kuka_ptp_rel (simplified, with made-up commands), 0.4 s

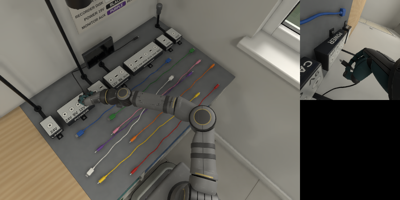R joints 59 82 75 89 5 10 -157, 674 15 889, 91 0 -43, 5 99 13, 0, tips 16 29 91, 16 47 92, 6 38 53. Torso joints 492. Base. Camera 205 105 1655, 29 -34 -90, -70 -72 5

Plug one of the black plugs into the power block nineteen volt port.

PTP_REL {A1 -2.20, A2 3.30, A3 0.62, A4 -2.50, A5 -7.76, A6 -0.47, A7 -3.96}
GRIP(0.1)
